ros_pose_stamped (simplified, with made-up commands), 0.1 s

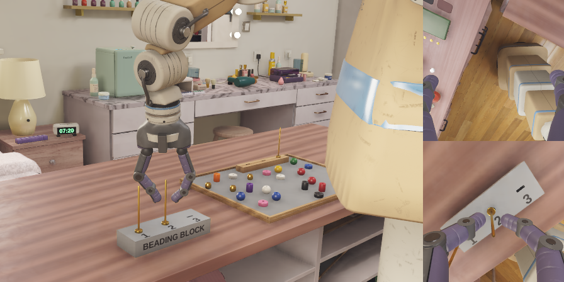R 426 -178 86, 3 -17 -98, -93 -37 4, 17, tips 0 -17 146, 0 16 147. L 454 282 307, 0 0 -100, 0 -100 0, 126, tips 0 75 146, 0 -74 147. Base. Camera 55 604 410, 33 -91 -25, -93 -35 4
right_pose: {position: {x: 0.4257, y: -0.1781, z: 0.0860}, orientation: {x: 0.826, y: -0.557, z: 0.060, w: 0.064}}
right_gripper: {position: 0.0169}
right_thumb: {thumb_x: 0.0000, thumb_y: -0.0173, thumb_z: 0.1461}
right_index: {index_x: 0.0000, index_y: 0.0162, index_z: 0.1466}
left_pose: {position: {x: 0.4537, y: 0.2820, z: 0.3068}, orientation: {x: -1.000, y: 0.000, z: 0.001, w: 0.000}}
left_gripper: {position: 0.1261}
left_thumb: {thumb_x: 0.0000, thumb_y: 0.0746, thumb_z: 0.1460}
left_index: {index_x: 0.0000, index_y: -0.0740, index_z: 0.1466}
base: {forward: 0.0000, left: 0.0000, turn_left: 0.000}

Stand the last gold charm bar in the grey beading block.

right_pose: {position: {x: 0.4212, y: -0.2007, z: 0.0938}, orientation: {x: 0.826, y: -0.557, z: 0.060, w: 0.064}}
right_gripper: {position: 0.0170}
right_thumb: {thumb_x: 0.0000, thumb_y: -0.0172, thumb_z: 0.1462}
right_index: {index_x: 0.0000, index_y: 0.0161, index_z: 0.1465}
left_pose: {position: {x: 0.4537, y: 0.2821, z: 0.3068}, orientation: {x: -1.000, y: 0.000, z: 0.002, w: 0.001}}
base: {forward: -0.0001, left: 0.0000, turn_left: 0.001}
